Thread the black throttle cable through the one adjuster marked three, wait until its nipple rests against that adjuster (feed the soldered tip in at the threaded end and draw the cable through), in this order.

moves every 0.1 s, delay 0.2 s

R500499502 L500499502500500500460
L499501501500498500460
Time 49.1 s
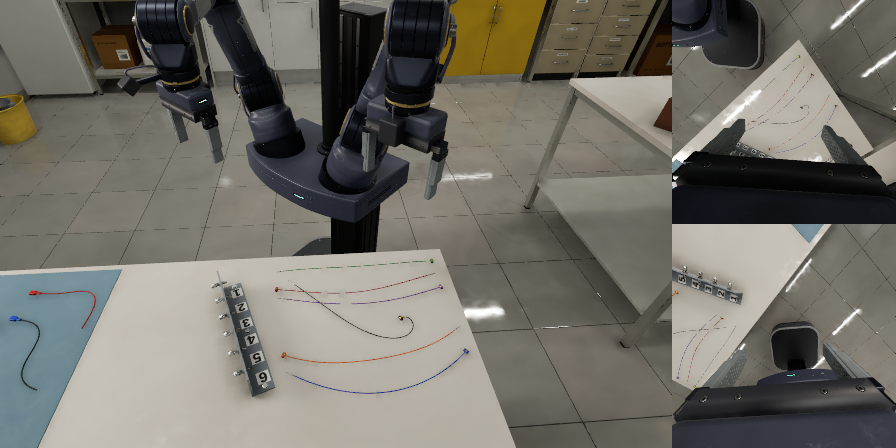C541 R433596418500600500424500565110e430537497 L526590382500600500576500435110e543531459

L497505500500496500460
L494511498500491500460
L491518496500486500460
L488526493500480500460
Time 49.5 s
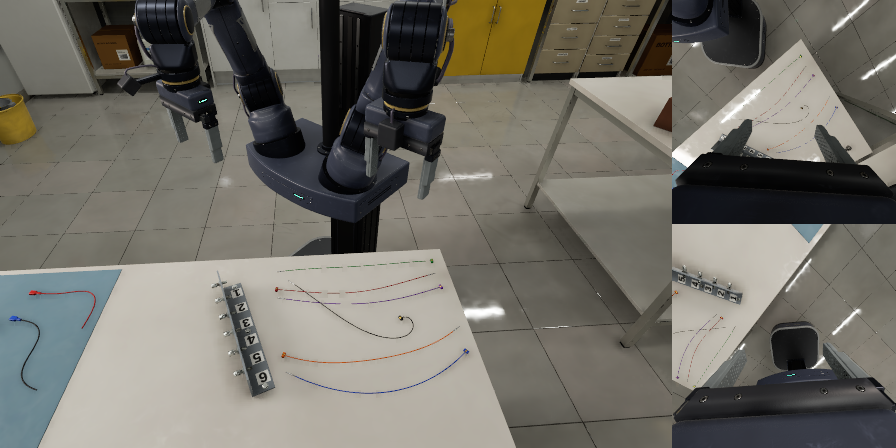C541 R433596418500600500424500565110e430537497 L525592382500600500579500439083e543531458

L485533491499475500460
L483537490499471500460
L481541488500468500473
L480543488500467500500
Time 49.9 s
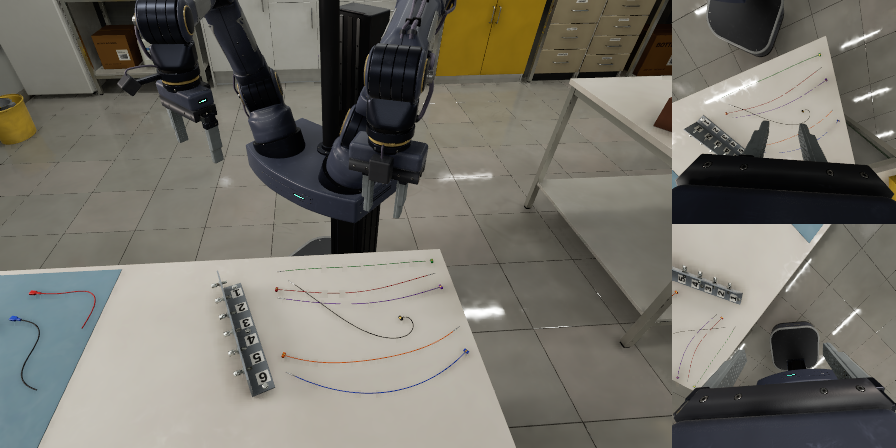C541 R433596418500600500424500565110e430537497 L520604378500600500595500467034e542531453

L480543488499467500500
L481541488499467500500
L481540488499468500500
L481540489499469500500
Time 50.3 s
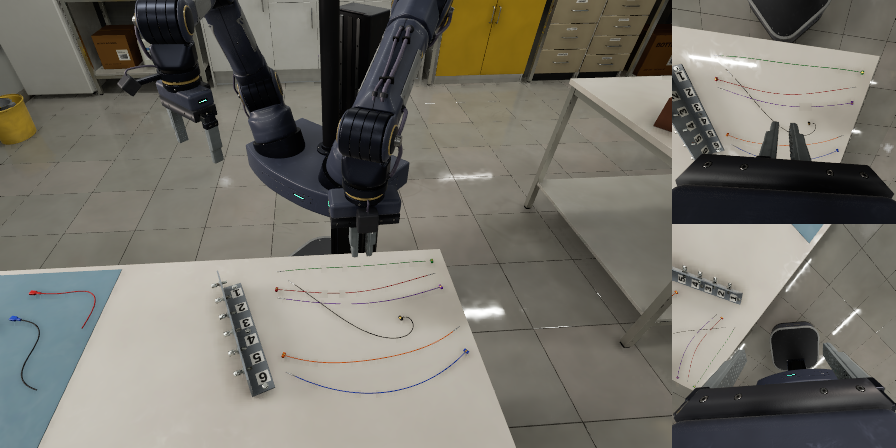C541 R433596418500600500424500565110e430537497 L511624371501600500599499517014e538534440

L482538490499470501500
L485534491500473501500
L487528492500478500500
L490518495499485500500
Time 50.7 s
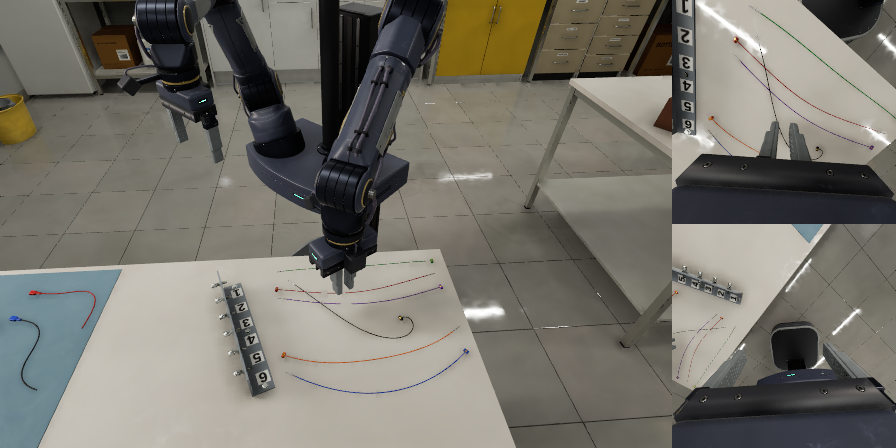C541 R433596418500600500424500565110e430537497 L503642366500600500580500560014e532539427

L494511497499490500500
L498505500499495500500
L499501501
hold
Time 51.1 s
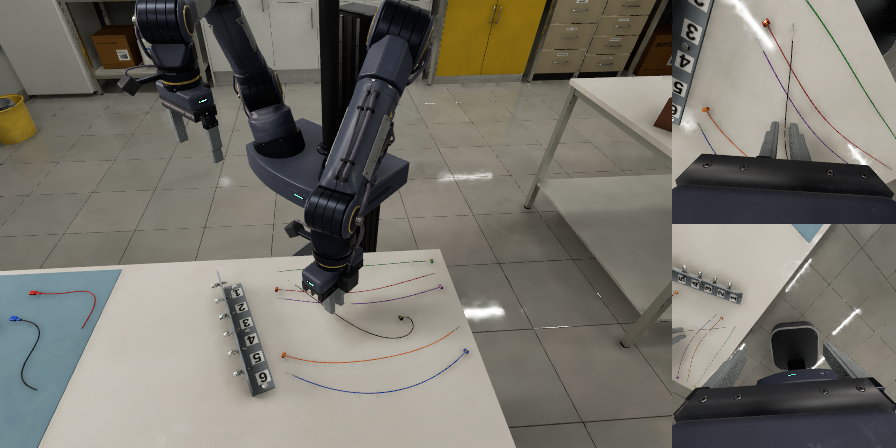C541 R433596418500600500424500565110e430536497 L500650363500600500566500576014e526543420

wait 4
L500498502
hold
hold
hold
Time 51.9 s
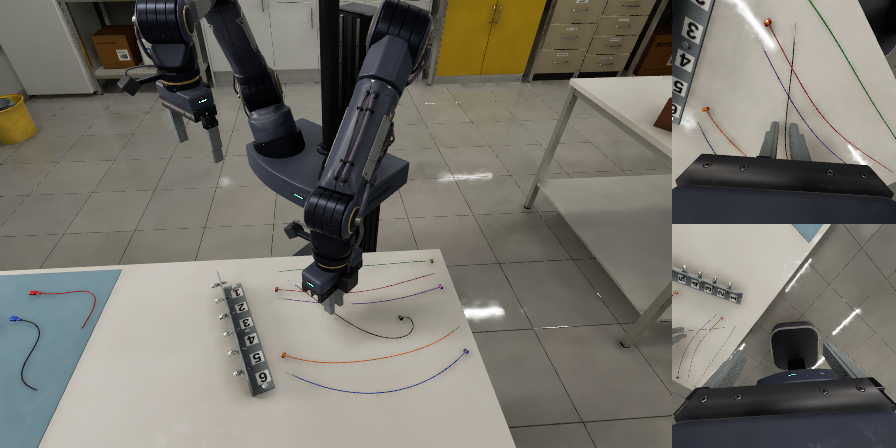C541 R433596418500600500424500565110e430537497 L500650364500600500565500576014e526543420

L500500501
L500502502
L501504502500499500500
L501505502
L500505502
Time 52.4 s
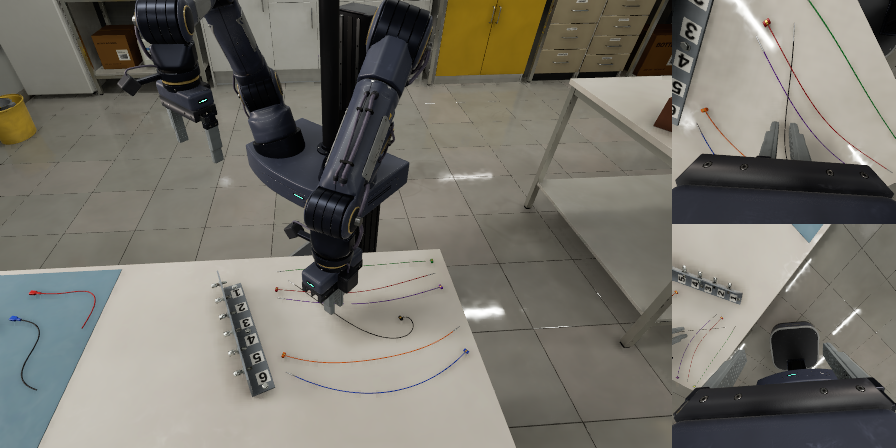C541 R433596418500600500424500565110e430537497 L500651364500600500565500576014e526543419

L501504502
L501504502500499501500
L501504502
L500504502
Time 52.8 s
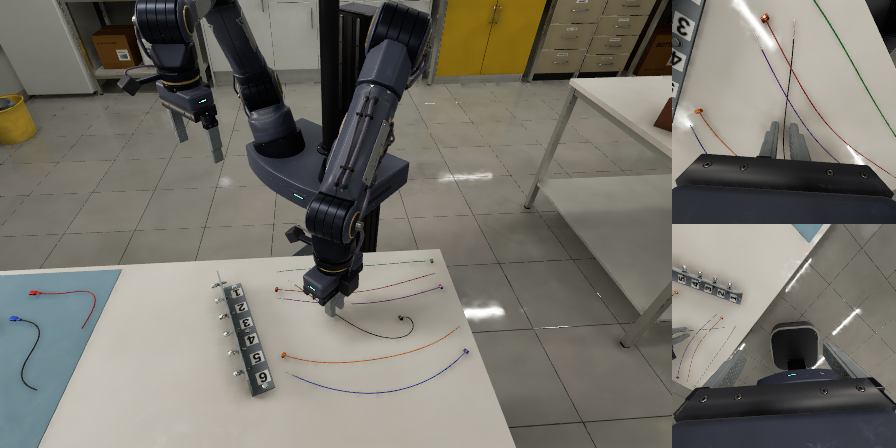C541 R433596418500600500424500565110e430537497 L500653364500600500565500576014e526543418

L500505502
L500505502
L500504501
L500503501
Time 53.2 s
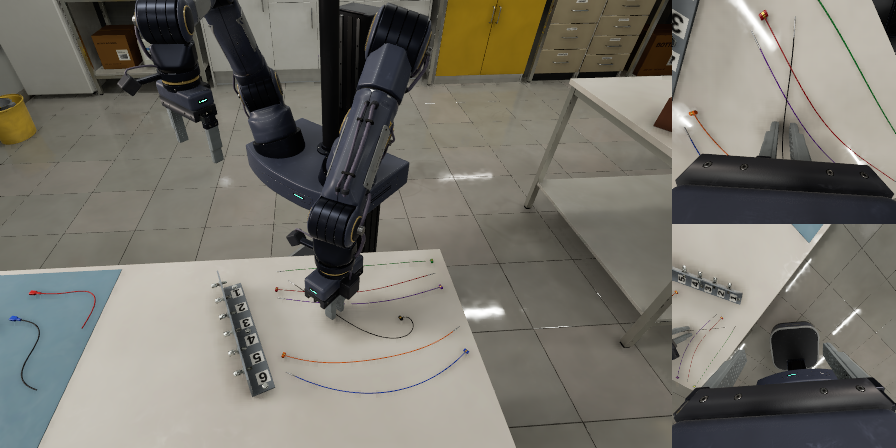C541 R433596418500600500424500565110e430537497 L500656365499600500564500577014e526544417

L500503501
L500499501
hold
hold
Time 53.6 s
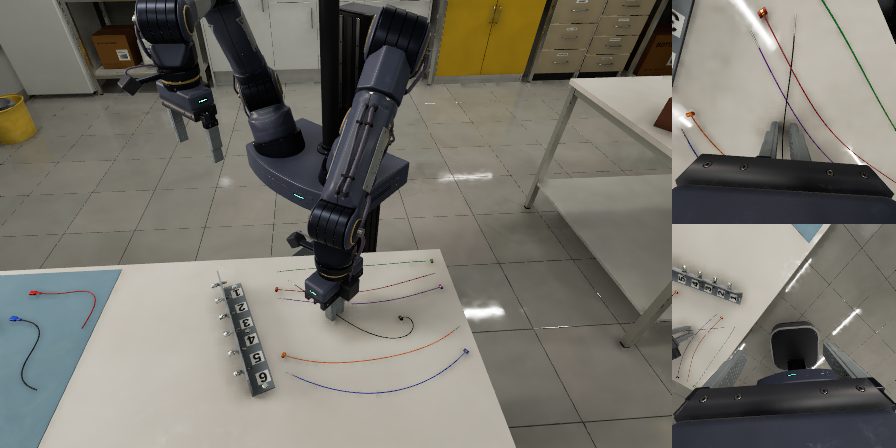C541 R433596418500600500424500565110e430536497 L500656365500600500564500577014e525545417

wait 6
L500499501500500500497
hold
hold
hold
hold
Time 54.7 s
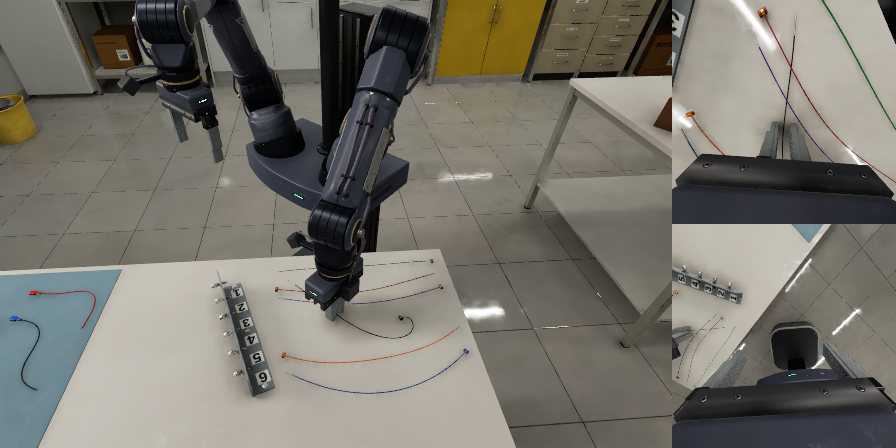C541 R433596418500600500424500565110e430537497 L500656364499600500564500577014e525545417

hold
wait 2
L500500501500500500497
hold
L500499501500500500497
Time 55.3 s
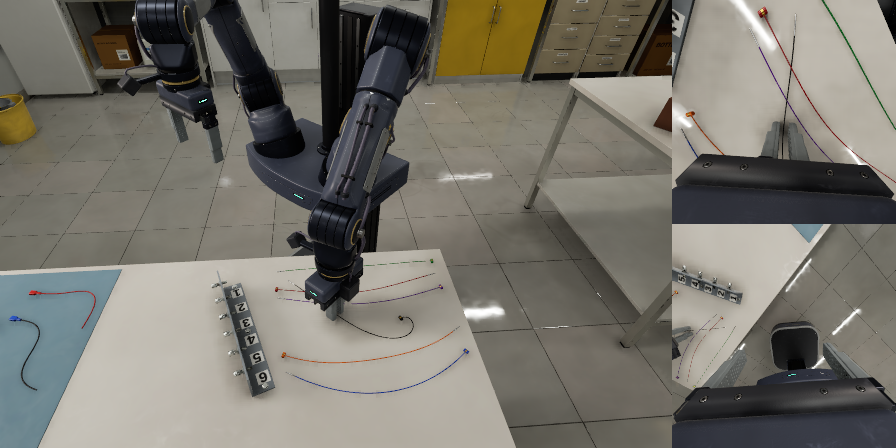C541 R433596418500600500424500565110e430537497 L500656364499600500564500577007e525545417

hold
hold
hold
L501499501
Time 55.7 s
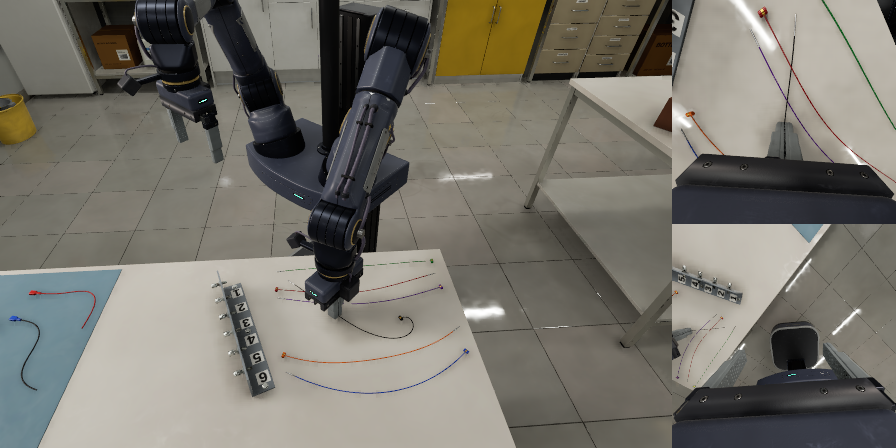C541 R433596418500600500424500565110e430537497 L500656364499600500564500577000e525545417

L503498499
L506497495
L509495491500499500500
L512493488500498500500
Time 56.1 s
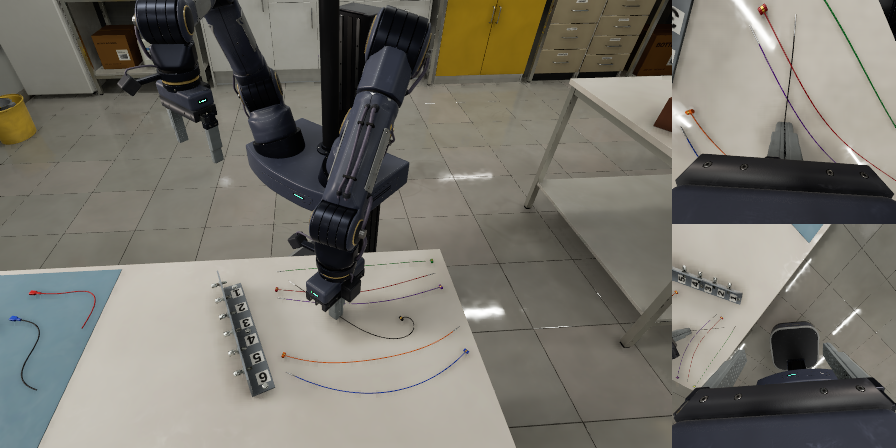C541 R433596418500600500424500565110e430537497 L501656364499600500564500577000e526545417

L513491486500497500500
L510487487500496500500
L506482491500495500500
L502479494499494499500
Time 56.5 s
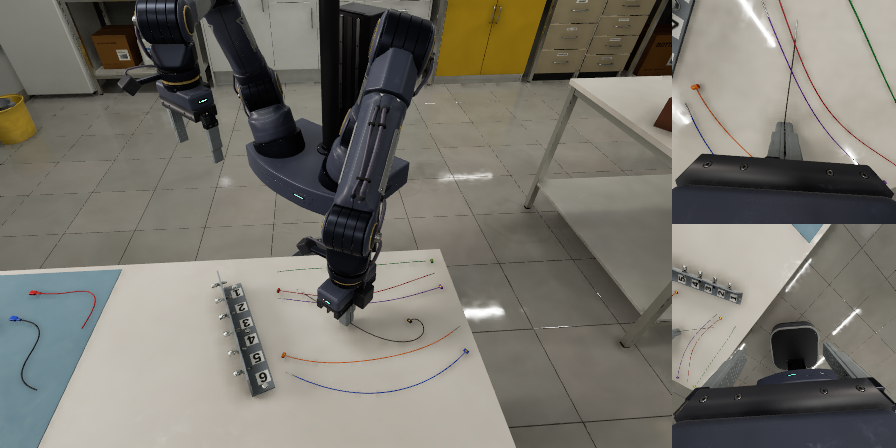C541 R433596418500600500424500565110e430537497 L506653358499600501561500579000e527546416

L498478496499492499500
L494483497500489500500
L491491498500486500500
L490499498500485500500
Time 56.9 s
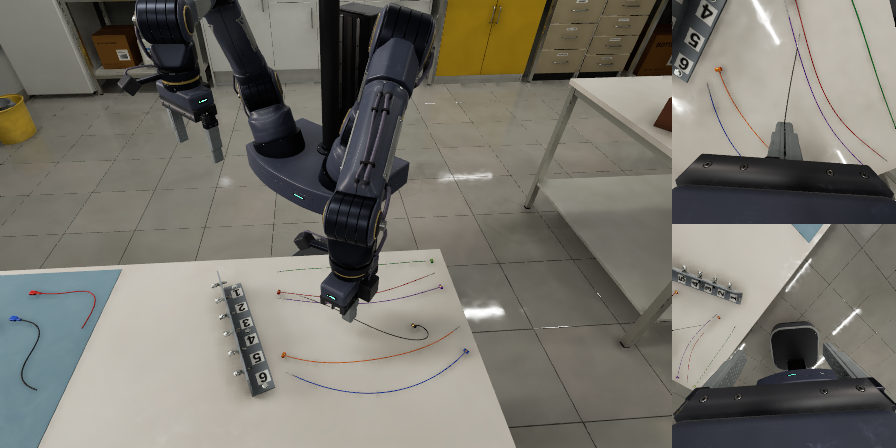C541 R433596418500600500424500565110e430536497 L506645355500600500552500585000e527544418

L492507498500487500500
L496514498500491500500
L501519499500495500500
L503521500
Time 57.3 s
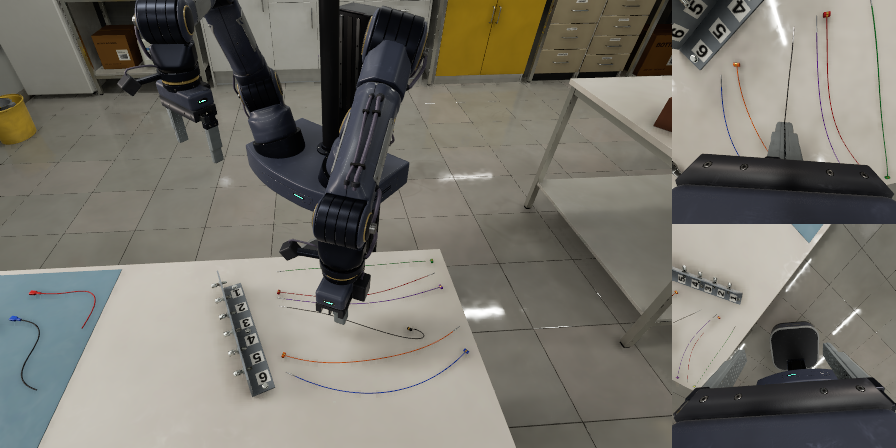C541 R433596418500600500424500565110e430537497 L503646353500600500534500594000e524545416

L502518501
L501512501
L501507501
L500503501499500500500
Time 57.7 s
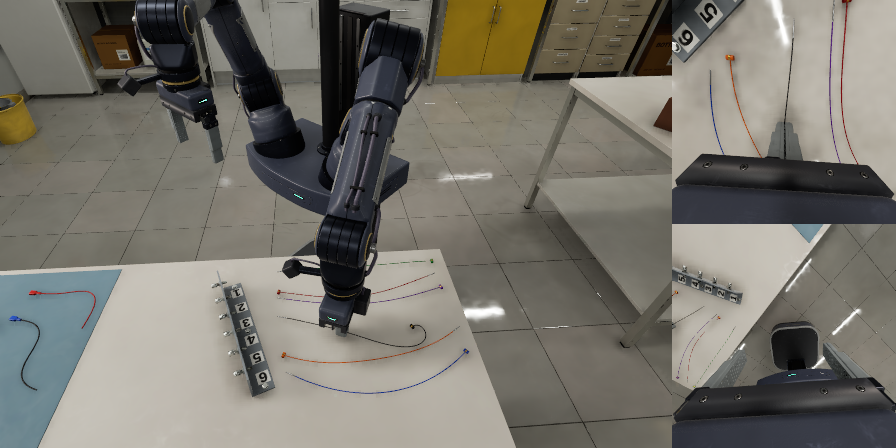C541 R433596418500600500424500565110e430536497 L504655353500600501531499595000e523548412

hold
L500499502
hold
hold
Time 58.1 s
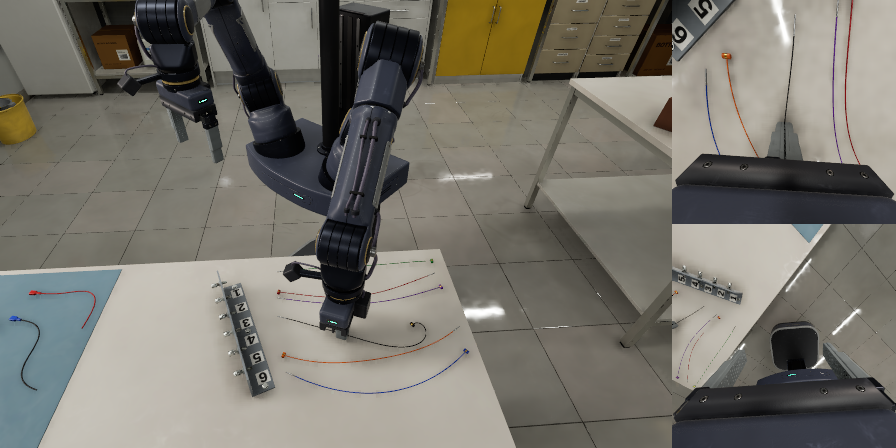C541 R433596418500600500424500565110e430536497 L504656352500600500531500595000e522549412

hold
L500499501500500500514
hold
hold
hold
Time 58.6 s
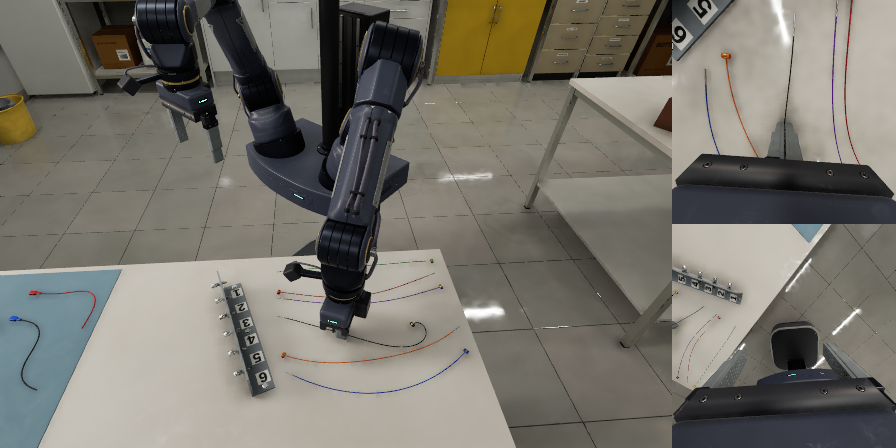C541 R433596418500600500424500565110e430536497 L504656353500600500531500595000e522549412

L499497502
L496493503
L490491505
L482490508
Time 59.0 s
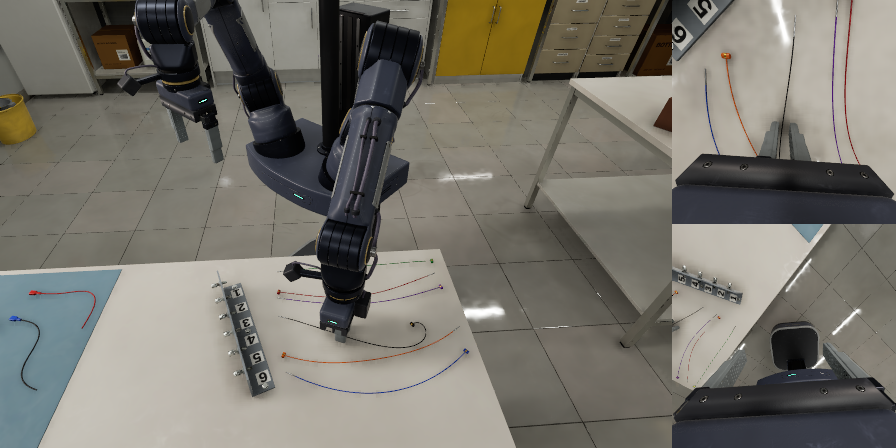C541 R433596418500600500424500565110e430537497 L504656353500600500531500595014e522549412

L474492510500501500500
L471496512
L474499512
L481499509
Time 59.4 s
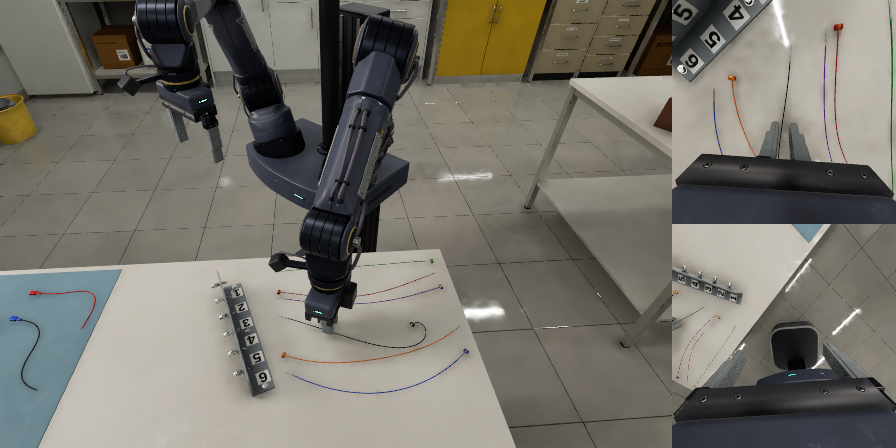C541 R433596418500600500424500565110e430536497 L496652355500600500531500595014e520547414

L490499505
L496499502
hold
hold
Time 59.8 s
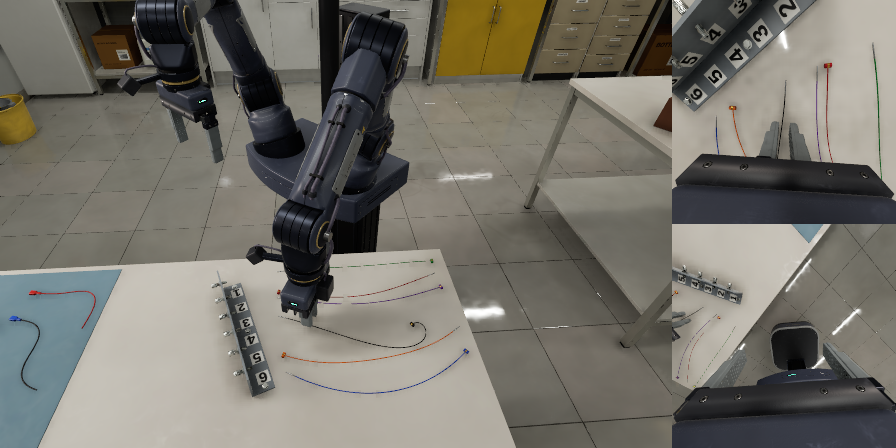C541 R433596418500600500424500565110e430537497 L488652359500600500532500595014e516546414

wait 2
L500500501500501500500
L500502500500503500500
L499504500500503500500
L499504500499503500500
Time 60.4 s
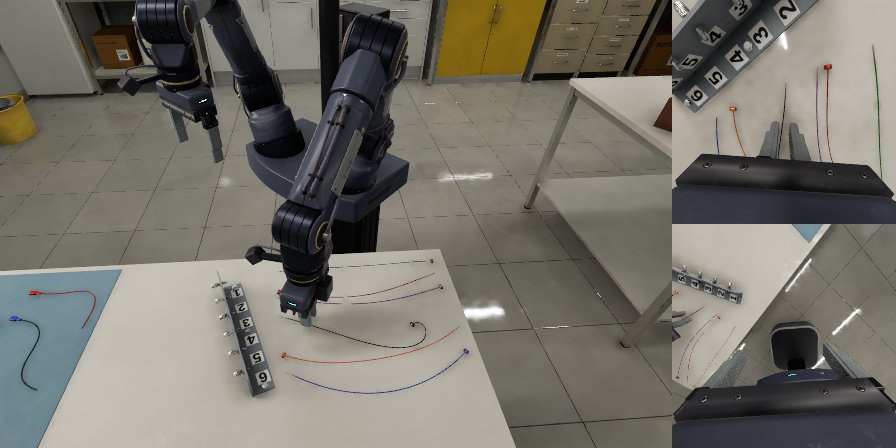C541 R433596418500600500424500565110e430537497 L488653358500600500532500595014e516547414

L499504500
L500503501
L500503501
L500503501e502504496
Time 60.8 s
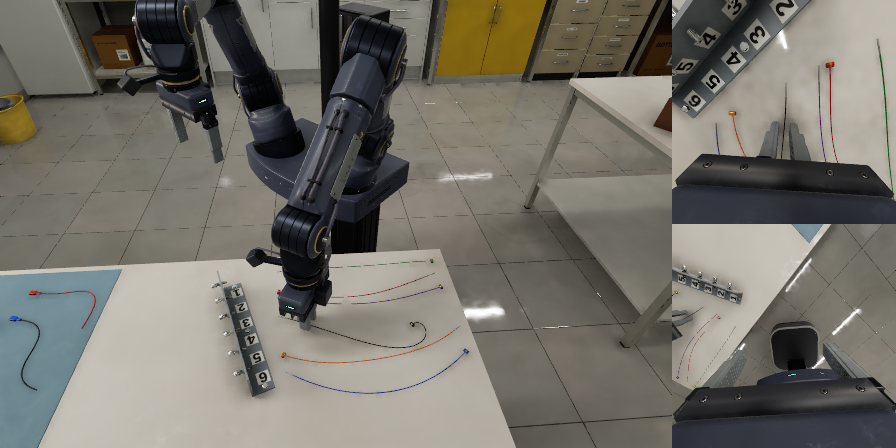C541 R433596418500600500424500565110e430537497 L487655358500600500536500593014e516548413

L500504501
L500504501500500500500
L500499501
hold
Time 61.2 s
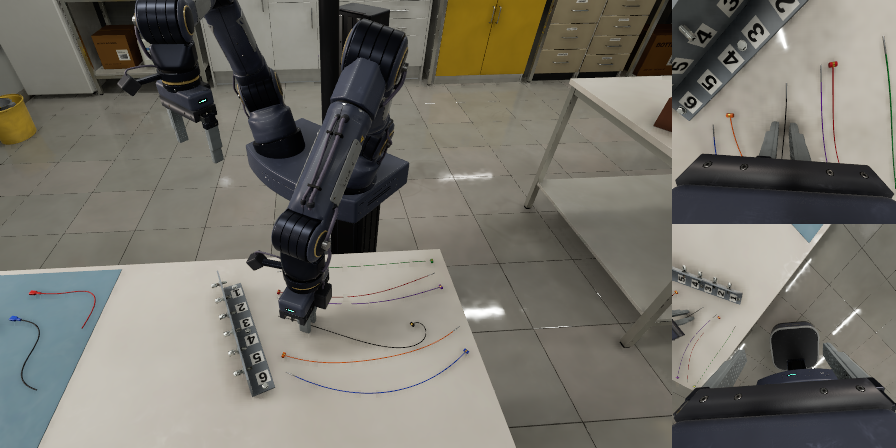C541 R433596418500600500424500565110e430537497 L487656358500600500536500593014e516549412

hold
L500499502
hold
hold
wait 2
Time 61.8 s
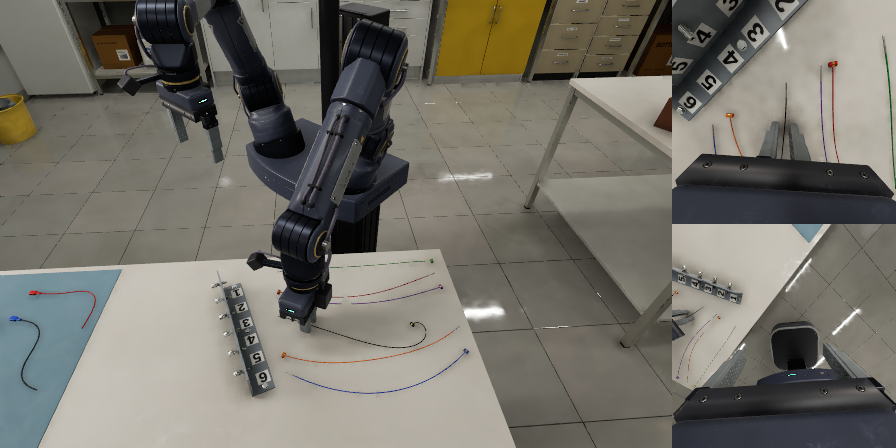C541 R433596418500600500424500565110e430537497 L487656358500600500536500593014e516549412

hold
L500499501500500500497
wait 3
L500499502500500500497
hold
L500499501500500500497
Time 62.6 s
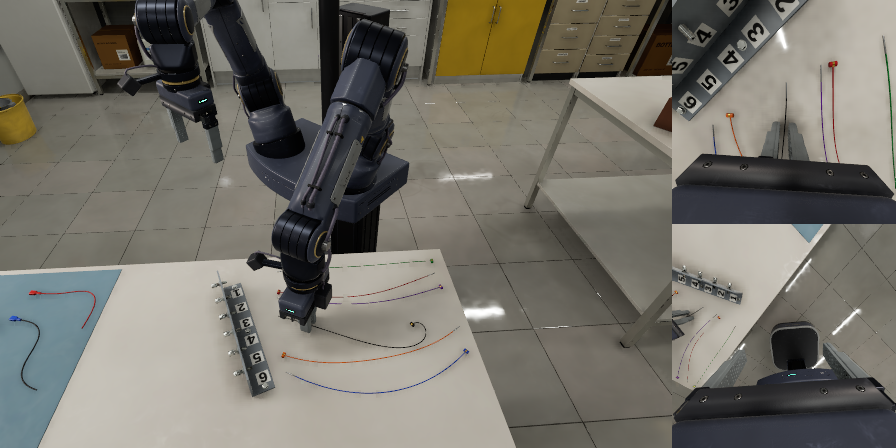C541 R433596418500600500424500565110e430537497 L487656358500600500536500593006e516549412

hold
hold
hold
L499498501
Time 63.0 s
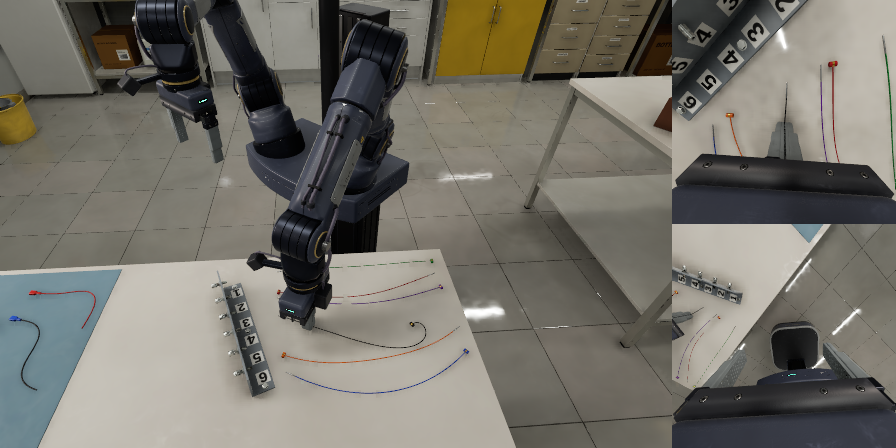C541 R433596418500600500424500565110e430537497 L487656358500600500536500593000e516549412

L499494501
L498489501
L496484502500498500500
L494483503500493500500
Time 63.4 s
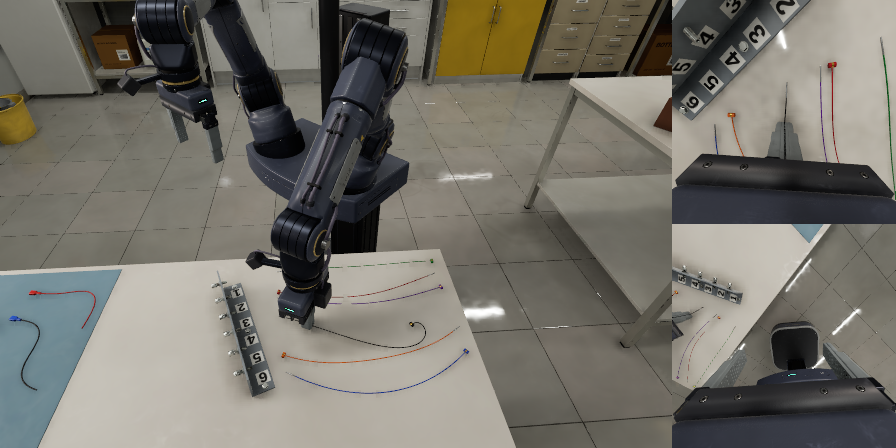C541 R433596418500600500424500565110e430537497 L487655358500600500536500593000e516548412

L493486505499488501500
L491491508499483501500
L490493510500479502500
L489495511500478502500
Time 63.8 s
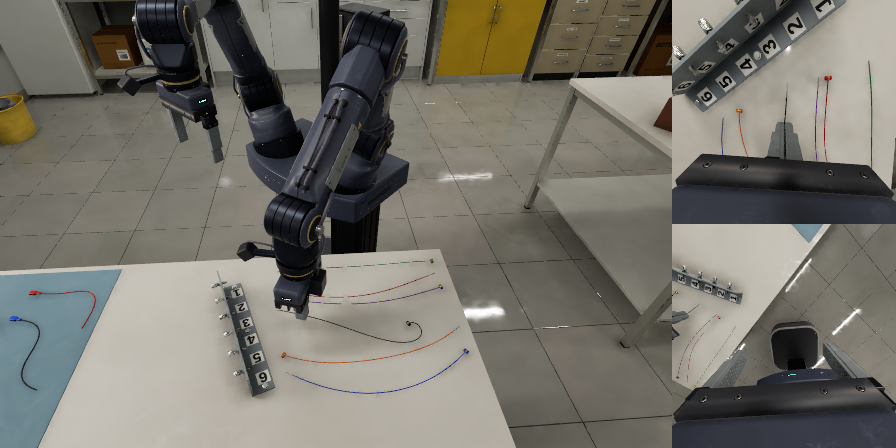C541 R433596418500600500424500565110e430537497 L484649359499600499523501597000e516546415

L487495511500477502500
L486495511500478502500
L485495510500478502500
L485495507500482501500
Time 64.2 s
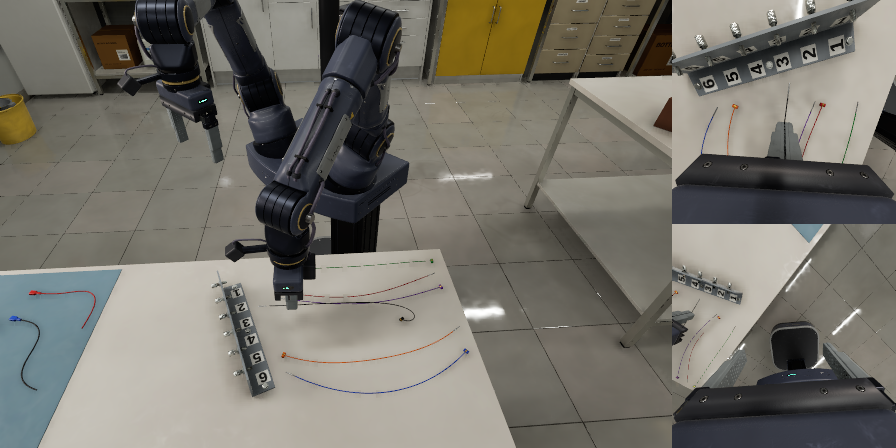C541 R433596418500600500424500565110e430537497 L479647363496600499489501599000e514543419

L487497504500488501500
L491498502500493501500
L494499501
L497499500
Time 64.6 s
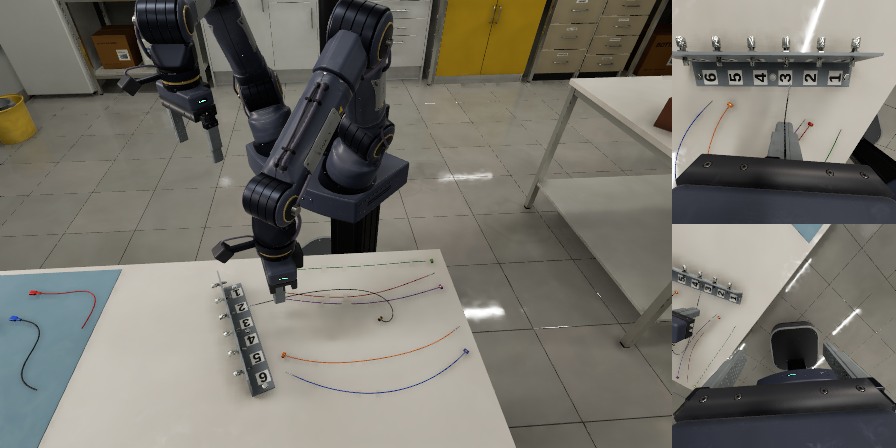C541 R433596418500600500424500565110e430537497 L473646365495600498465500594000e511542421

hold
hold
hold
hold
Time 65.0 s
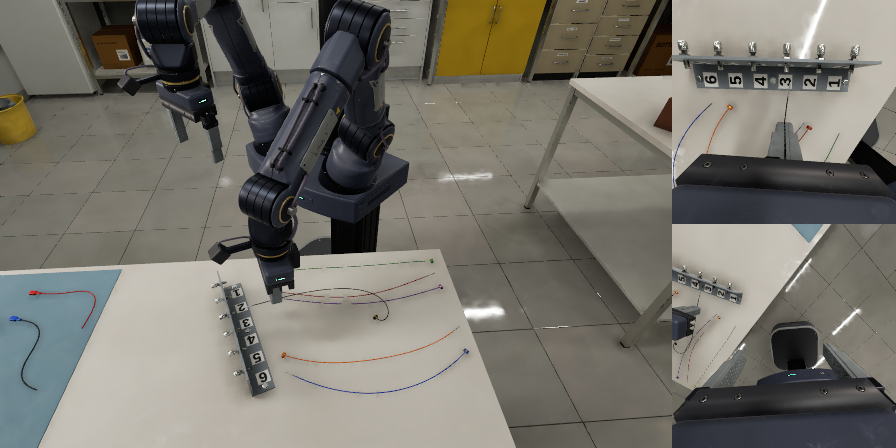C541 R433596418500600500424500565110e430537497 L472646365495600498465500594000e510542421

hold
hold
L498499501500498500500
L496499500499495501500
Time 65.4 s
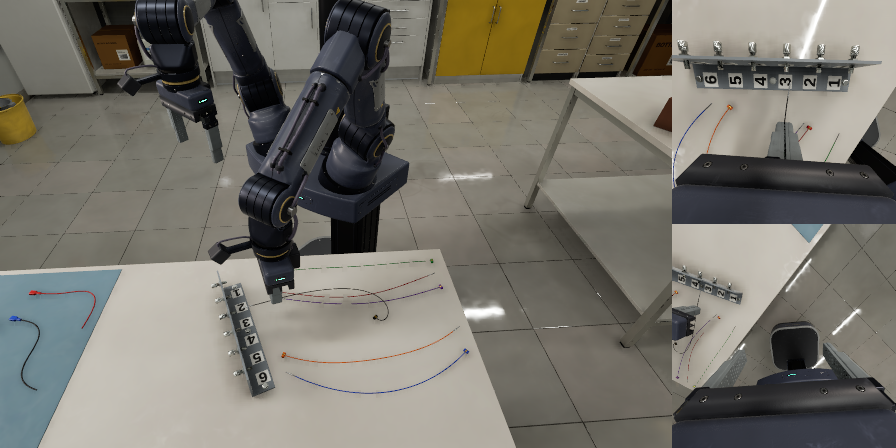C541 R433596418500600500424500565110e430537497 L472646365494600498465500594000e510542421

L495499500499494501500
L496499500499494501500
L496499500500496501500
hold
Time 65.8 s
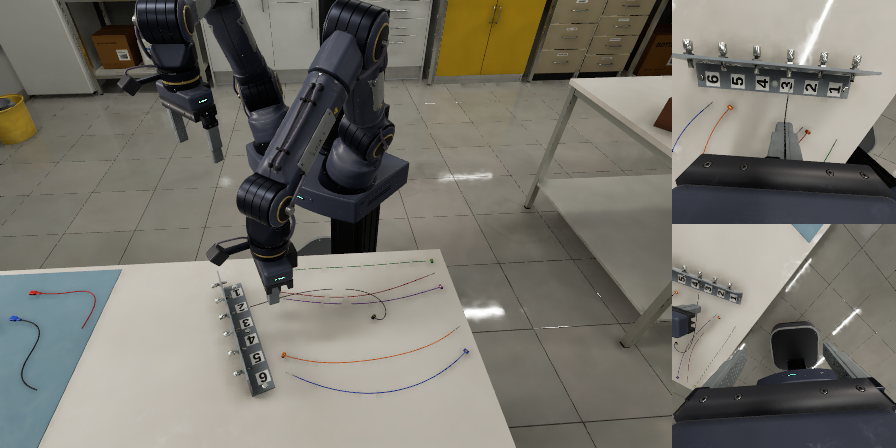C541 R433596418500600500424500565110e430537497 L470646364494600497458500591000e509542421

L499499501
hold
hold
hold
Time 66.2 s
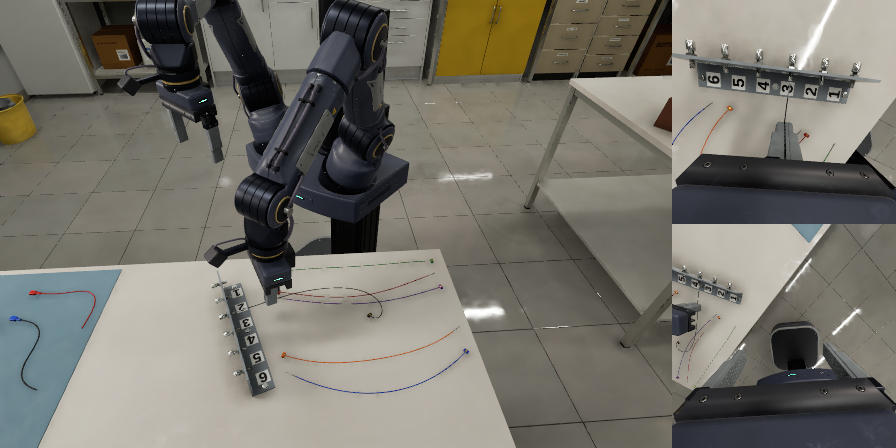C541 R433596418500600500424500565110e430537497 L469646364493600497456500590000e508543421

L500500501
L500500500
L499499500
L498499500
L497499500
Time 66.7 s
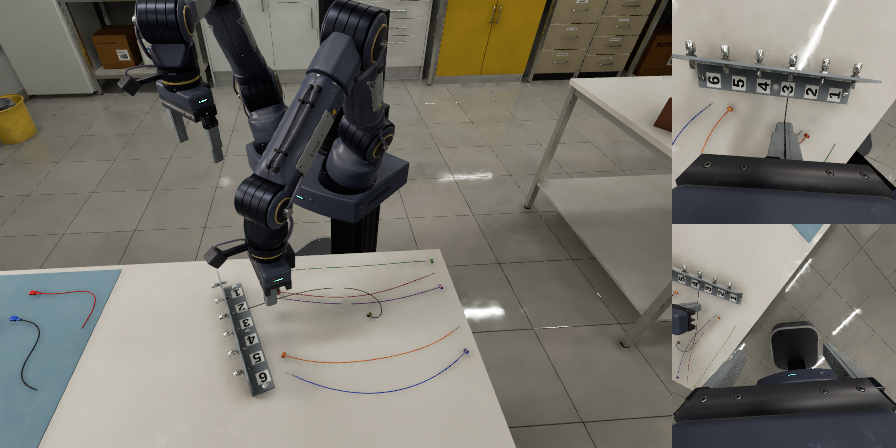C541 R433596418500600500424500565110e430537497 L469646364493600497456500590000e508543420

L496499500
L495498499
L494498499
hold
